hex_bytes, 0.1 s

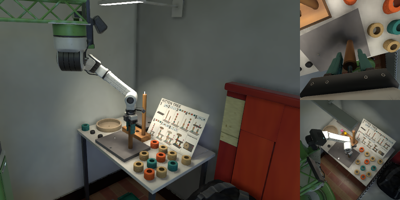R -104 660 1344, 0 100 0, 55 0 -83, 45. Base. Camera 1541, 1 31 95, 100 -4 0

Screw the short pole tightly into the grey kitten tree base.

7FC7FA80280180258D85B800800800
